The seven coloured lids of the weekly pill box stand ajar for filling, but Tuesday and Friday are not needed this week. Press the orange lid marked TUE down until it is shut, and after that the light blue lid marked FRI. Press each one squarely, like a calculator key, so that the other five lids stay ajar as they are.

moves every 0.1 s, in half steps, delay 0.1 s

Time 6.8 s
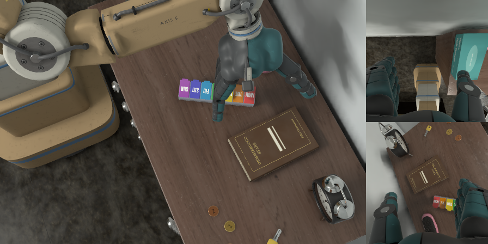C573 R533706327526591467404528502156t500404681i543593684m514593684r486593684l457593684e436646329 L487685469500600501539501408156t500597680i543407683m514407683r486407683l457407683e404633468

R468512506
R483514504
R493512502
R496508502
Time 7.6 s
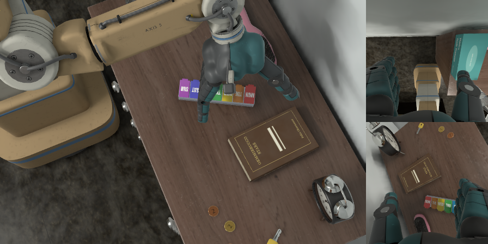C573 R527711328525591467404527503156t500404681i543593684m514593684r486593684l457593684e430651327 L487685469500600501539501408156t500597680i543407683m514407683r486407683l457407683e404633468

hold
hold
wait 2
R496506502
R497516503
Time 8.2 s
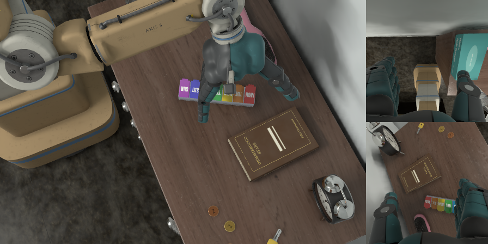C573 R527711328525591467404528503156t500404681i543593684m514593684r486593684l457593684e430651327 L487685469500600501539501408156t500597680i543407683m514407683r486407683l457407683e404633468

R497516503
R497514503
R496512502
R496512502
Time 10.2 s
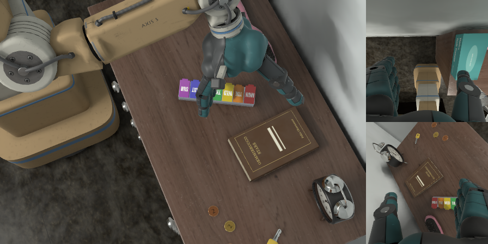C573 R528704326530587461411540521156t500404681i543593684m514593684r486593684l457593684e429652327 L487685469500600501539501408156t500597680i543407683m514407683r486407683l457407683e404633468

R522476512499532480500
R522480517499530480500
R522484517499530480500
R521486519499530480500
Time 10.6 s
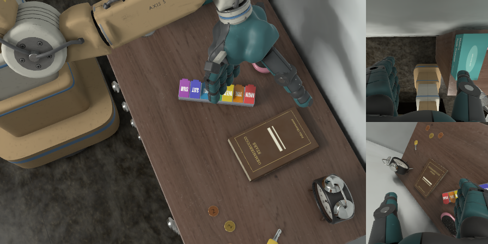C573 R534700328532583454425552541156t500404681i543593684m514593684r486593684l457593684e433651333 L487685469500600501539501408156t500597680i543407683m514407683r486407683l457407683e404633468

R518488519498530482500
R517494520498530482500
R512498519499530480500
R505500518499530480500
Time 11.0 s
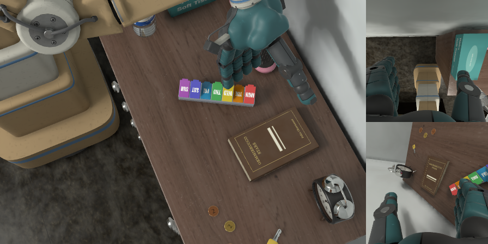C573 R539699332532578445446562556156t500404681i543593684m514593684r486593684l457593684e438649344 L487685469500600501539501408156t500597680i543407683m514407683r486407683l457407683e404633468

R499502516499530480500
R493506510499530480500
R486508506499526483500
R485508502499520486500
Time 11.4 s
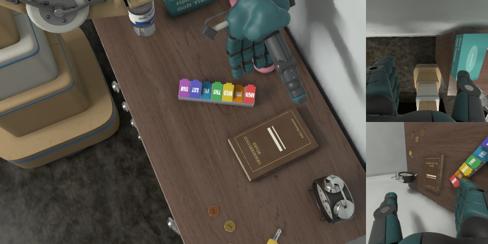C573 R540701335529573438471569566156t500404681i543593684m514593684r486593684l457593684e441647352 L487685469500600501539501408156t500597680i543407683m514407683r486407683l457407683e404633468

R489510498
R495512493501504499500
R498508493500502500500
R499500499
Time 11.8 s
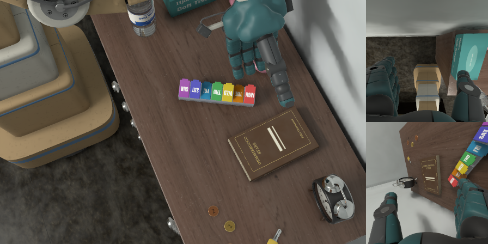C573 R539704335527571435482570569156t500404681i543593684m514593684r486593684l457593684e441647354 L487685469500600501539501408156t500597680i543407683m514407683r486407683l457407683e404633468

hold
hold
hold
hold
R496504496500498500500
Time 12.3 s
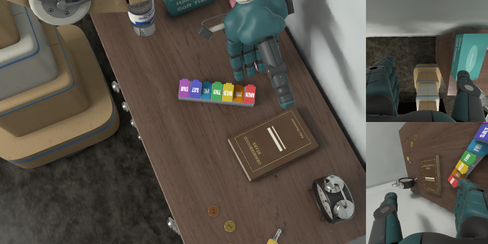C573 R539705334528571435482571569156t500404681i543593684m514593684r486593684l457593684e441646354 L487685469500600501539501408156t500597680i543407683m514407683r486407683l457407683e404633468

R498514493
R498518490
R500512492
R498508493
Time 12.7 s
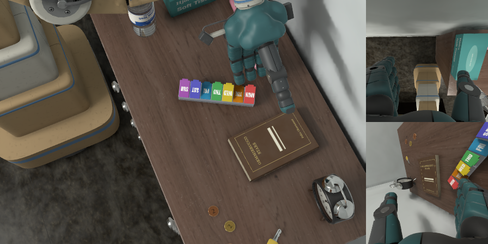C573 R540708333528571435481571568156t500404681i543593684m514593684r486593684l457593684e441646355 L487685469500600501539501408156t500597680i543407683m514407683r486407683l457407683e404633468

R497506494
R494504497
R494500500
R494498500
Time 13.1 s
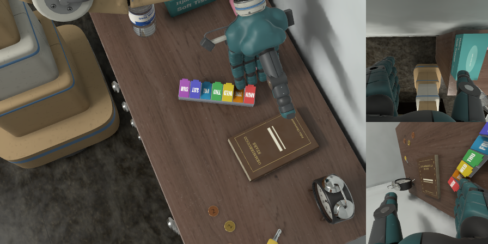C573 R540711331528571435481571568156t500404681i543593684m514593684r486593684l457593684e442645355 L487685469500600501539501408156t500597680i543407683m514407683r486407683l457407683e404633468

hold
hold
R491498498499508499500
R487496494500514497500
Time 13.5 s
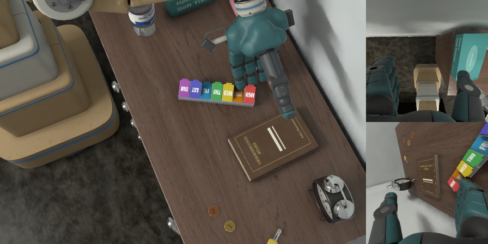C573 R541712331528571435481570569156t500404681i543593684m514593684r486593684l457593684e443644355 L487685469500600501539501408156t500597680i543407683m514407683r486407683l457407683e404633468

R483494495501512490500
R478492494502506483500
R474492493505504480500
R473494491505506480500i500501500
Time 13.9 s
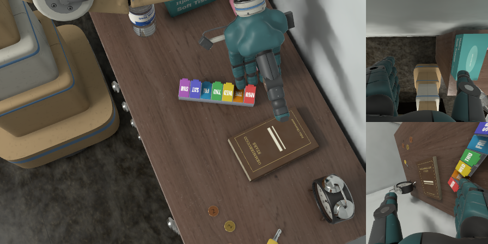C573 R539711331525571434488570570156t500404681i543593684m514593684r486593684l457593684e441646354 L487685469500600501539501408156t500597680i543407683m514407683r486407683l457407683e404633468

R476496494503506481500
R481496497501504484500
R487498499500502492500
hold
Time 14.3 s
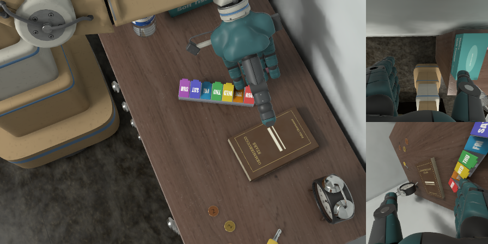C573 R535710329533569436501568574156t500404681i543593684m514593684r486593684l457593684e433654347 L487685469500600501539501408156t500597680i543407683m514407683r486407683l457407683e404633468

R494500500499500499500
Ri500502499
hold
R497498500499498499500
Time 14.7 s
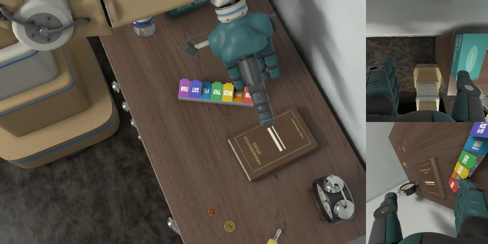C573 R535710329535569436502567574156t500404681i543593684m514593684r486593684l457593684e432655347 L487685469500600501539501408156t500597680i543407683m514407683r486407683l457407683e404633468

R500496503499490501500
R505494507497482503500
R503488511497488503500
R499478516497496500500
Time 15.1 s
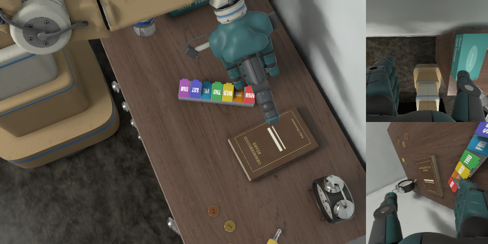C573 R536710330538569439495568573156t500404681i543593684m514593684r486593684l457593684e431655345 L487685469500600501539501408156t500597680i543407683m514407683r486407683l457407683e404633468

R495462523i500501500
R490450529i500501500
R484436526i500500501
R480428522i500499500
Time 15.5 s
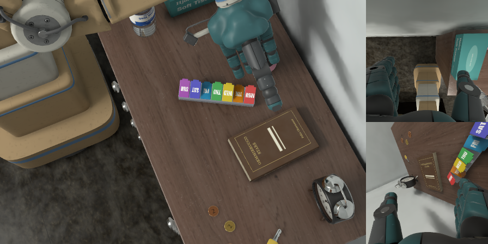C573 R535702335539569439494568573156t500404681i543594683m514594683r486594683l457594683e431656347 L487685469500600501539501408156t500597680i543407683m514407683r486407683l457407683e404633468

R472424515i500499500 L494496500
R467426513
R467436510
R471450506
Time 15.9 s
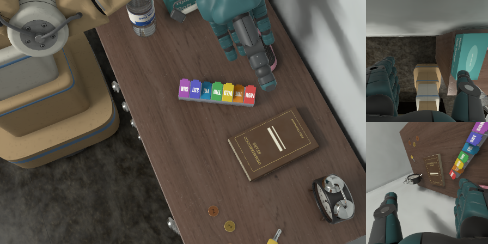C573 R530686339540569439494568573156t500404681i543593684m514593684r486593684l457593684e429657345 L487685469500600501539501408156t500597680i543407683m514407683r486407683l457407683e404633468

R482470502
hold
hold
hold
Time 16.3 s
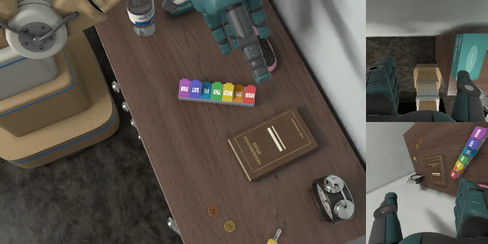C573 R527681339539569439494568573156t500404681i543593684m514593684r486593684l457593684e429657344 L487685469500600501539501408156t500597680i543407683m514407683r486407683l457407683e404633468

R496496502500500500500
hold
hold
hold
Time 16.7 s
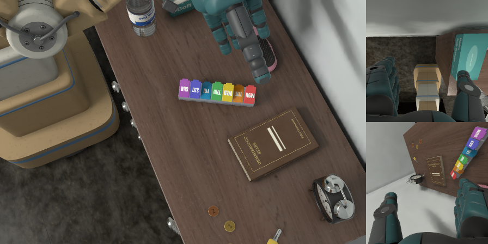C573 R527681339539569439494568573156t500404681i543593684m514593684r486593684l457593684e429657344 L487685469500600501539501408156t500597680i543407683m514407683r486407683l457407683e404633468

R497496500
hold
hold
hold
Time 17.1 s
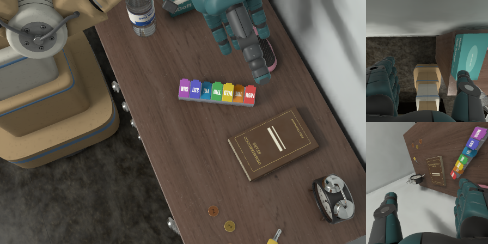C573 R527681339539569439494568573156t500404681i543593684m514593684r486593684l457593684e429657344 L487685469500600501539501408156t500597680i543407683m514407683r486407683l457407683e404633468

done
